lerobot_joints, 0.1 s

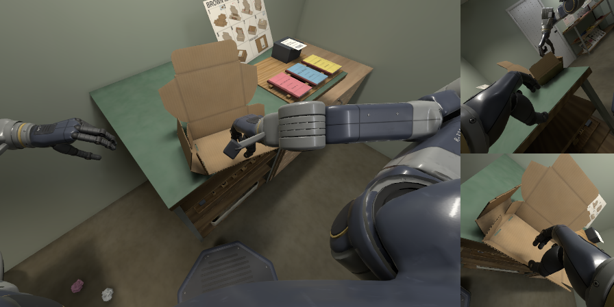R joints 56 97 -78 137 63 -79 74, 381 -124 914, 9 3 -100, 98 20 9, 34, tips 15 23 124, 24 72 125, 6 73 125, -10 40 66, -22 39 59. L joints 59 63 -55 66 122 -103 -77, 472 261 906, 0 -53 -85, 0 85 -53, 57, tips 15 -11 124, 24 -83 125, 6 -83 125, -10 -40 66, -21 -39 60. Torso joints 446. Base. Head -14 54. Camera 103 -17 1298, 56 -15 -81, -25 -97 0
{"right_j1.pos": 55.8, "right_j2.pos": 96.8, "right_j3.pos": -78.1, "right_j4.pos": 137.1, "right_j5.pos": 63.1, "right_j6.pos": -78.9, "right_j7.pos": 73.8, "right_grip.pos": 36, "right_thumb_x.pos": 15.0, "right_thumb_y.pos": 23.0, "right_thumb_z.pos": 124.1, "right_index_x.pos": 23.7, "right_index_y.pos": 71.9, "right_index_z.pos": 125.1, "right_middle_x.pos": 6.0, "right_middle_y.pos": 72.7, "right_middle_z.pos": 124.7, "right_ring_x.pos": -10.0, "right_ring_y.pos": 40.2, "right_ring_z.pos": 65.8, "right_little_x.pos": -21.5, "right_little_y.pos": 39.3, "right_little_z.pos": 59.5, "left_j1.pos": 58.7, "left_j2.pos": 63.4, "left_j3.pos": -54.6, "left_j4.pos": 65.9, "left_j5.pos": 121.5, "left_j6.pos": -103.1, "left_j7.pos": -76.7, "left_grip.pos": 59, "left_thumb_x.pos": 14.9, "left_thumb_y.pos": -11.0, "left_thumb_z.pos": 124.5, "left_index_x.pos": 23.7, "left_index_y.pos": -82.7, "left_index_z.pos": 125.2, "left_middle_x.pos": 6.1, "left_middle_y.pos": -83.1, "left_middle_z.pos": 125.3, "left_ring_x.pos": -9.7, "left_ring_y.pos": -40.1, "left_ring_z.pos": 66.0, "left_little_x.pos": -20.7, "left_little_y.pos": -39.3, "left_little_z.pos": 59.7, "t1.pos": 446.5, "forward.pos": 0.0, "left.pos": 0.0, "turn_left.pos": 0.0, "pan.pos": -14.4, "tilt.pos": 54.4}

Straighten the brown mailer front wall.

{"right_j1.pos": 54.0, "right_j2.pos": 90.7, "right_j3.pos": -92.9, "right_j4.pos": 137.6, "right_j5.pos": 47.2, "right_j6.pos": -76.5, "right_j7.pos": 79.0, "right_grip.pos": 39, "right_thumb_x.pos": 14.5, "right_thumb_y.pos": 20.6, "right_thumb_z.pos": 124.4, "right_index_x.pos": 23.7, "right_index_y.pos": 72.8, "right_index_z.pos": 125.0, "right_middle_x.pos": 6.0, "right_middle_y.pos": 73.1, "right_middle_z.pos": 124.9, "right_ring_x.pos": -10.0, "right_ring_y.pos": 40.2, "right_ring_z.pos": 66.1, "right_little_x.pos": -21.3, "right_little_y.pos": 39.3, "right_little_z.pos": 59.9, "left_j1.pos": 58.8, "left_j2.pos": 62.8, "left_j3.pos": -54.9, "left_j4.pos": 65.7, "left_j5.pos": 121.1, "left_j6.pos": -103.0, "left_j7.pos": -77.5, "left_grip.pos": 59, "left_thumb_x.pos": 14.9, "left_thumb_y.pos": -11.2, "left_thumb_z.pos": 124.5, "left_index_x.pos": 23.6, "left_index_y.pos": -82.5, "left_index_z.pos": 125.2, "left_middle_x.pos": 6.1, "left_middle_y.pos": -83.3, "left_middle_z.pos": 125.3, "left_ring_x.pos": -9.8, "left_ring_y.pos": -40.3, "left_ring_z.pos": 66.4, "left_little_x.pos": -20.4, "left_little_y.pos": -39.3, "left_little_z.pos": 59.8, "t1.pos": 452.4, "forward.pos": 0.0, "left.pos": 0.0, "turn_left.pos": 0.0, "pan.pos": -14.2, "tilt.pos": 54.4}
